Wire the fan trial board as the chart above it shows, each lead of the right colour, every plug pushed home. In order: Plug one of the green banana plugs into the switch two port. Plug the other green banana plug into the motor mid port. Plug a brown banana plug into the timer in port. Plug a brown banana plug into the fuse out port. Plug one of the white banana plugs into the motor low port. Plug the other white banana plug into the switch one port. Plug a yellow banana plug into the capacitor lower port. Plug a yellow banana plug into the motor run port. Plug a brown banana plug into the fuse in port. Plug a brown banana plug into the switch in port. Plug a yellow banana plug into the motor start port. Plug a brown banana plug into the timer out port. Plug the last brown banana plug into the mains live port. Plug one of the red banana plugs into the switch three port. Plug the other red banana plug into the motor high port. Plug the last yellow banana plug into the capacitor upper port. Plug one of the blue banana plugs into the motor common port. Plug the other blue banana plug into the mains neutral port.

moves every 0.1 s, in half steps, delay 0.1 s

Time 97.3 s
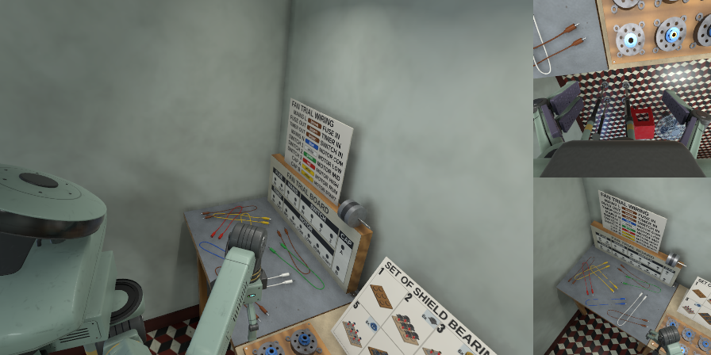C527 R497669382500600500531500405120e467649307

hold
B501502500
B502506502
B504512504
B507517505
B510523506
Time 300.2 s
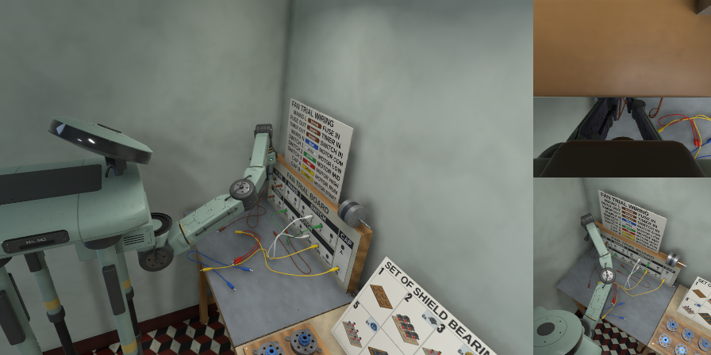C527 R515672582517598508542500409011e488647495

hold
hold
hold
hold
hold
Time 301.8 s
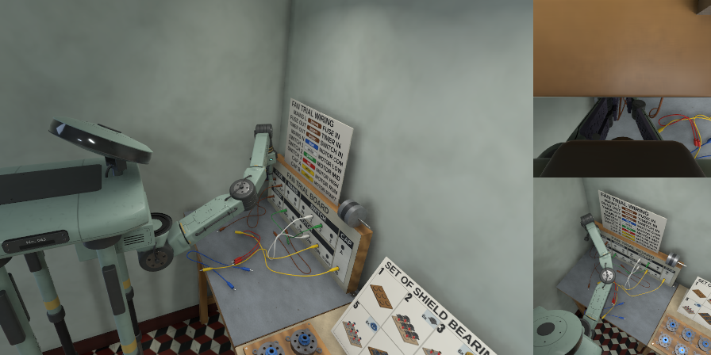C527 R515672582517598508542500409011e488647495

hold
hold
hold
hold
hold
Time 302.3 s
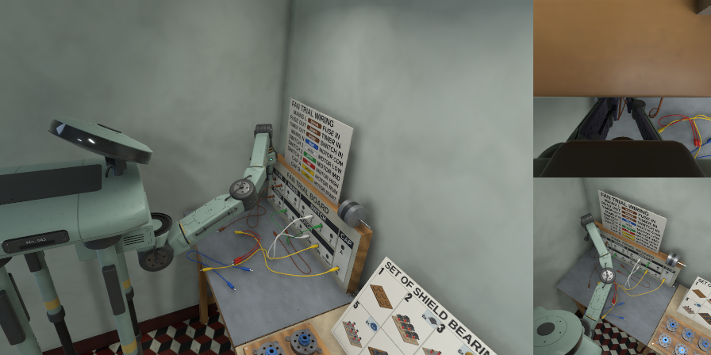C527 R515672582517598508542500409011e488647495

hold
hold
hold
hold
hold
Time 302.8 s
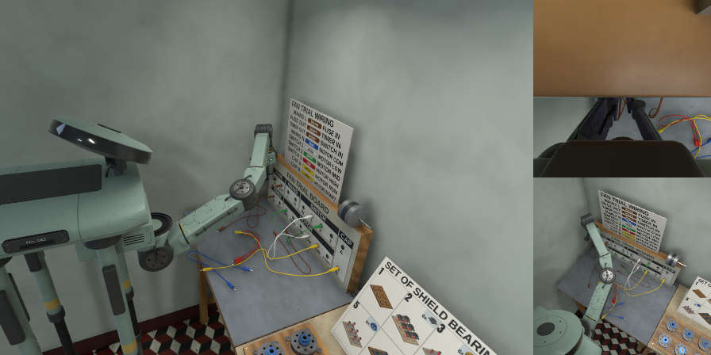C527 R515672582517598508542500409011e488647495

hold
hold
hold
hold
hold
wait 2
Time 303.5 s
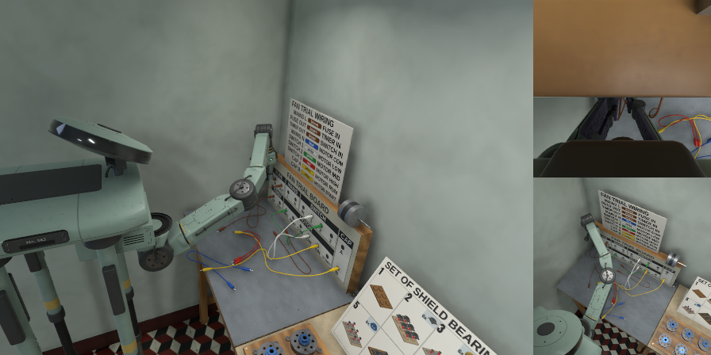C527 R515672582517598508542500409011e488647495

hold
hold
hold
hold
hold
R500500500500500500514
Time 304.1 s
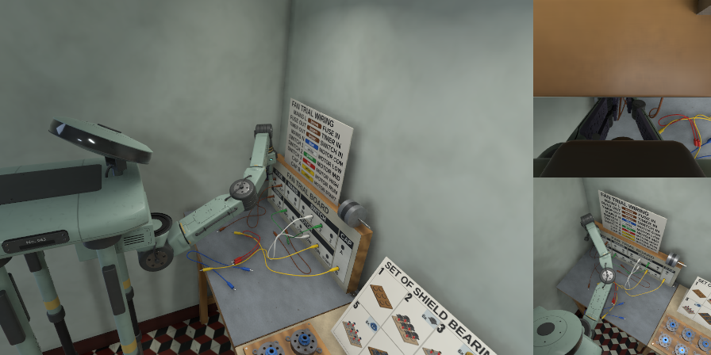C527 R515672582517598508542500409011e488647495

hold
hold
hold
hold
hold
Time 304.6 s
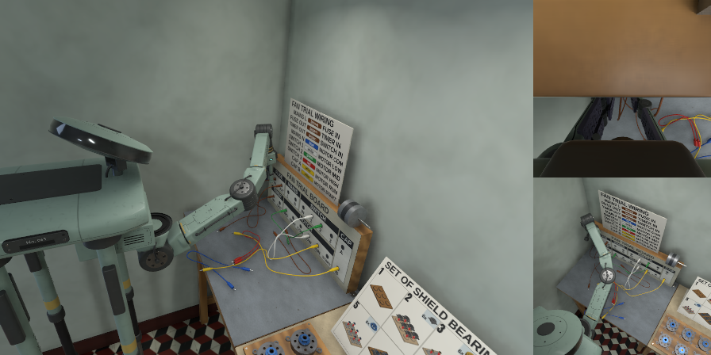C527 R515672582517598508542500409025e488647495

R499498498500500500515
R491488494500502500500
R481474488500510500500
R467462473498530501500
R457458461499550503500
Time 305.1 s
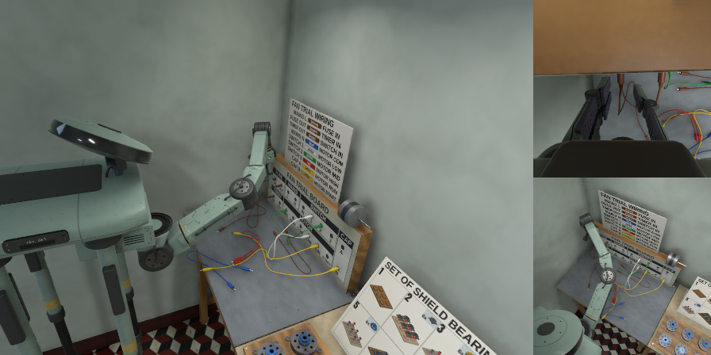C527 R512668580517598507536500407040e488646494

R455470455499566503500
R460484452498576504500
R469494454498580504500e496472479
R473500456498582504500e494466475
R481500458498582504500e494470475
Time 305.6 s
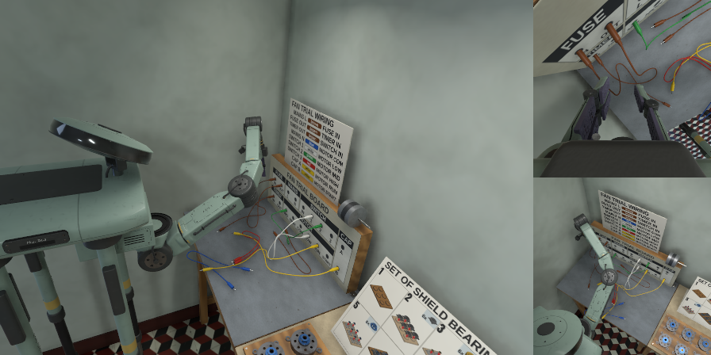C527 R502663568516599495473500404040e488639489

R486500462499582506500e497476476
R492502465500582504500e501482476
R495502465500580504500e503488475
R499502465500580504500
R502500466502580503500
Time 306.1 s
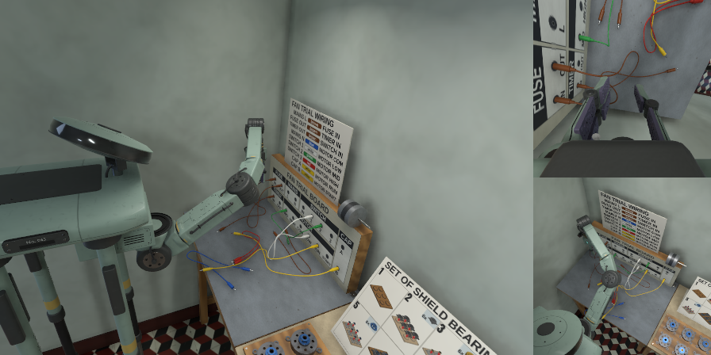C527 R499663558505599487415498448040e488633482

R504500469501580502500
R505500471501582502500
R507502470504582502500
R509502469504582502500
R510500470503580501500e514504458
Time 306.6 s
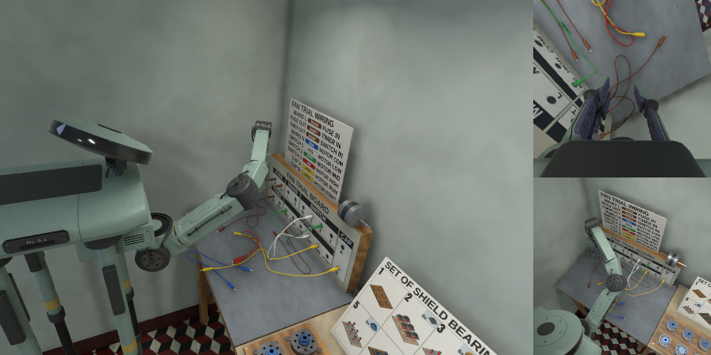C527 R500663549493599491404496526040e490630470

R511500472503580501500e513506457
R514502473503578501500e515512456
R514500470503582501500e513508452
R514502473503582501500e515514456
R515502474502580499500e509510454
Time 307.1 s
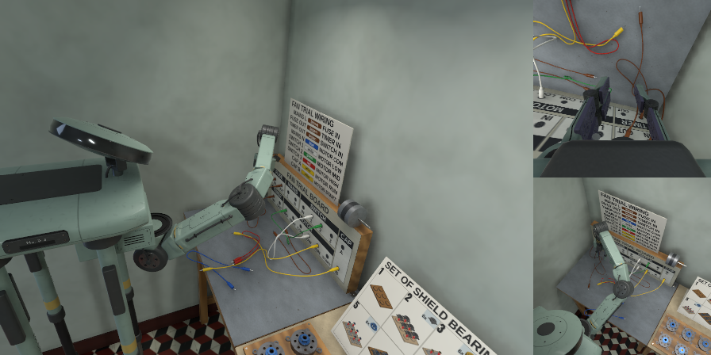C527 R503663542490599499441495580040e493632460

R519502474502580499500e504504457
R520500476502580499500e505506462
R523500476501580497500e505508466
R525502480501580497500e505508471
R529502482501582497500e500500474
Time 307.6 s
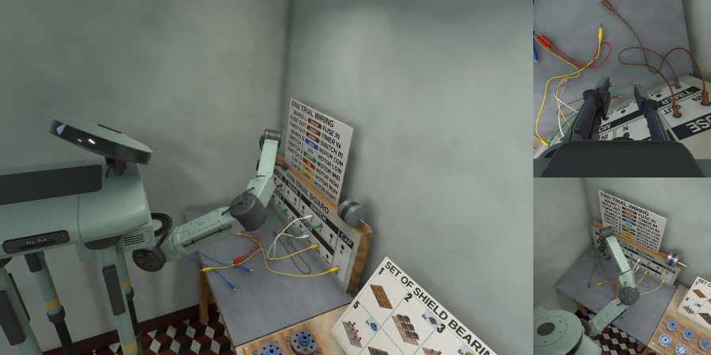C527 R509664535494600507510493599040e494634449

R533502484501580497500e503506482
R539502487501580497500e501502490
R546506490499580498500e497498495
R551522492498580497500e506512501
R553544495498578497500e511520503
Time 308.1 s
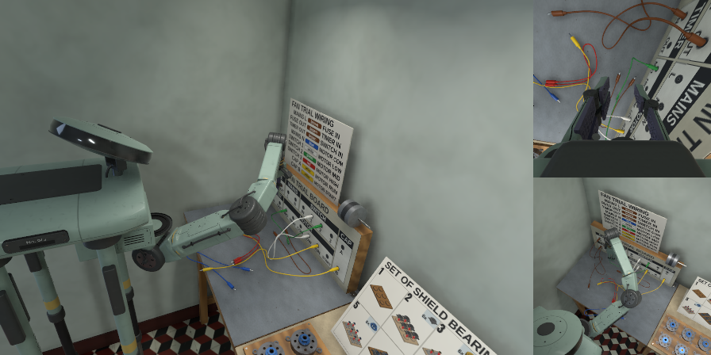C527 R521666532504600508580492560040e495636445

R553578498499564498500e513526499
R548598501499548498500e516532495
R534600502499530498500e517538494
R521582503499514498500
R511560503502506499500
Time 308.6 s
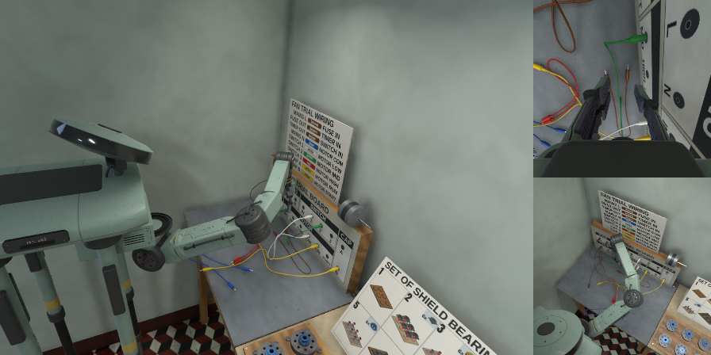C527 R531687532507600504596492525040e499643445

R507540503502502499500
R503520501
R501504502
hold
R500500500
hold
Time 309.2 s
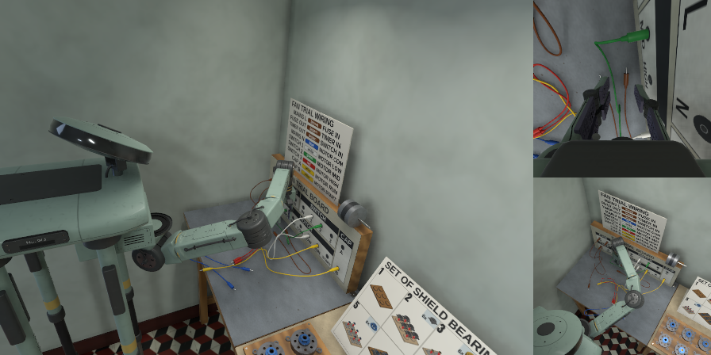C527 R532694532508600505597491524040e500647444

hold
hold
hold
hold
hold
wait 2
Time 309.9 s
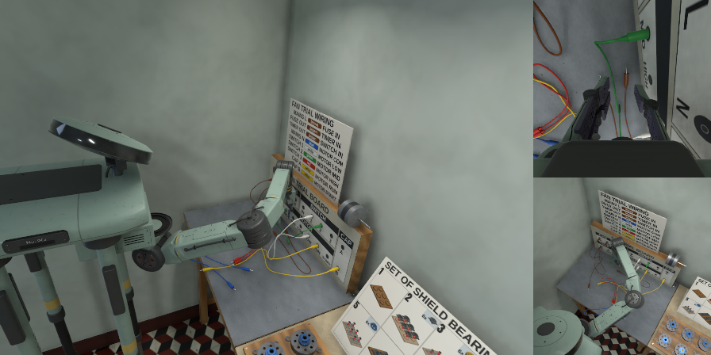C527 R532694532508600505597491524040e500647444

hold
hold
hold
hold
hold
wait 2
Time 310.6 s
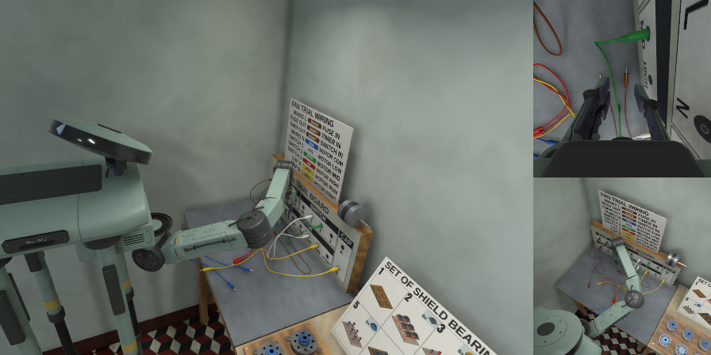C527 R532694532508600505597491524040e500647444

hold
hold
hold
hold
hold
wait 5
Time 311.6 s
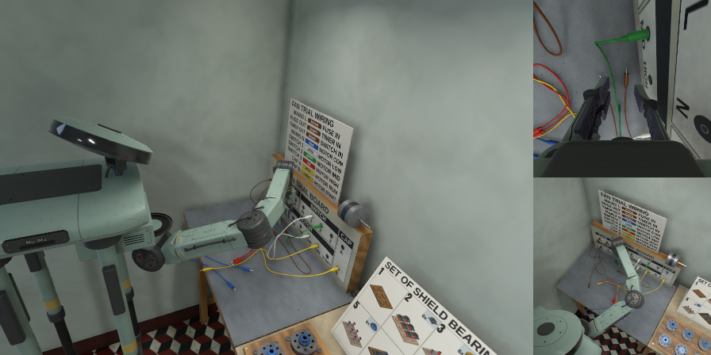C527 R532694532508600505597491524040e500647444

hold
hold
hold
hold
hold
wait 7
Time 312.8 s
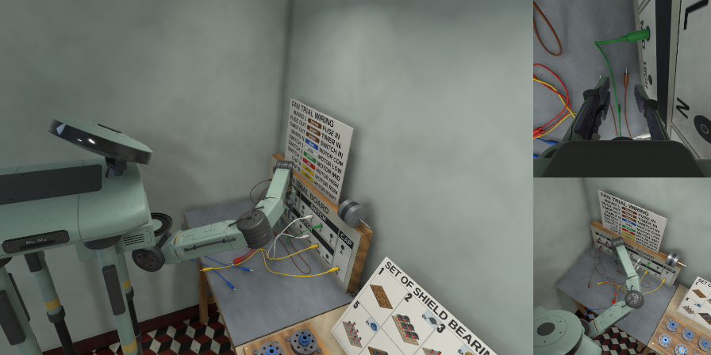C527 R532694532508600505597491524040e500647444

hold
hold
hold
hold
hold
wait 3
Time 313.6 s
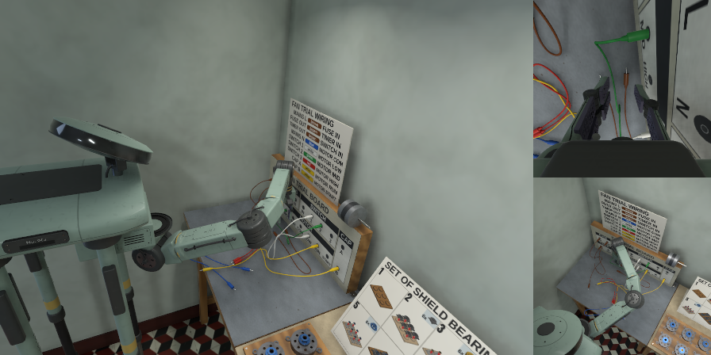C527 R532694532508600505597491524040e500647444

hold
hold
hold
hold
hold
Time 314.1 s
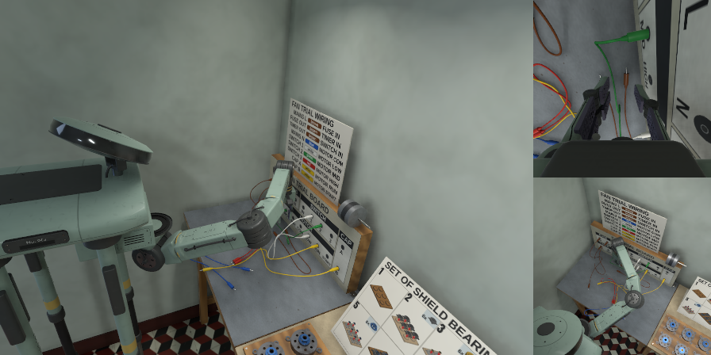C527 R532694532508600505597491524040e500647444

hold
hold
hold
hold
hold
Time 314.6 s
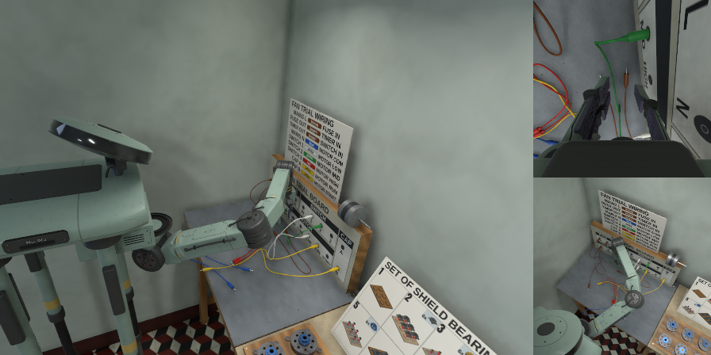C527 R532694532508600505597491524040e500647444

hold
R500500500500500500478
hold
hold
hold
